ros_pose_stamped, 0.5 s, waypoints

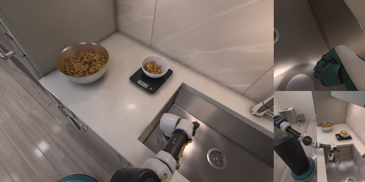R 261 -683 794, 27 -26 -93, -96 0 -27, 0, tips 15 41 124, 20 53 125, 2 50 125, -11 45 120, -28 50 109. Camera 91 -436 1550, 58 -10 -81, -12 -99 4
pose: {position: {x: 0.2606, y: -0.6828, z: 0.7938}, orientation: {x: -0.683, y: 0.705, z: -0.190, w: 0.005}}
gripper: {position: 0.0000}
thumb: {thumb_x: 0.0151, thumb_y: 0.0410, thumb_z: 0.1236}
index: {index_x: 0.0204, index_y: 0.0528, index_z: 0.1247}
middle: {middle_x: 0.0021, middle_y: 0.0504, middle_z: 0.1249}
ring: {ring_x: -0.0114, ring_y: 0.0446, ring_z: 0.1199}
little: {little_x: -0.0277, little_y: 0.0496, little_z: 0.1092}

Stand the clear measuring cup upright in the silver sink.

pose: {position: {x: 0.2605, y: -0.6828, z: 0.7838}, orientation: {x: -0.681, y: 0.708, z: -0.190, w: 0.005}}
gripper: {position: 0.0009}
thumb: {thumb_x: 0.0141, thumb_y: 0.0750, thumb_z: 0.1046}
index: {index_x: 0.0192, index_y: 0.0319, index_z: 0.1142}
middle: {middle_x: 0.0051, middle_y: 0.0364, middle_z: 0.1159}
ring: {ring_x: -0.0121, ring_y: 0.0440, ring_z: 0.1201}
little: {little_x: -0.0276, little_y: 0.0496, little_z: 0.1092}
